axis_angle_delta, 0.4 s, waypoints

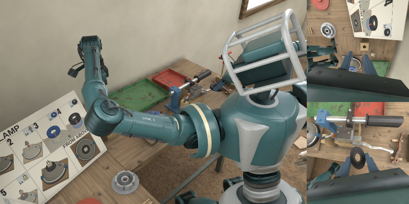R 431 -108 137, 39 36 -85, 68 -73 0, 42. L 341 487 284, 1 0 -100, 98 18 1, 34. Base. Camera -504 552 874, 75 -26 -61, -32 -95 0

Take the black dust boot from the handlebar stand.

right position: -1.7 15.2 3.6; rotation: -0.02 0.00 1.00 15.8; gripper: 3.4
left position: 0.0 0.0 0.0
base: 0.0 0.0 0.0
